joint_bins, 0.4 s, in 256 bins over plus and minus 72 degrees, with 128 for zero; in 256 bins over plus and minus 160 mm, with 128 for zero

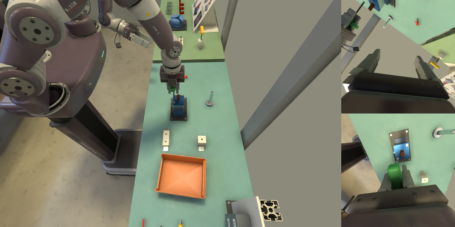R joints -25 49 6 99 0 27 116, 442 -8 1043, 0 0 -100, 100 -1 0, 24. L joints 68 21 63 120 -73 -69 2, 307 265 1098, 87 -24 -43, 4 91 -42, 94. Torso joints 903. Base. Camera 479 -482 1602, -7 53 -85, 100 4 -6

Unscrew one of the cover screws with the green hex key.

128 130 128 127 128 127 128 0 128 128 128 128 128 128 128 255 128 128 128 128
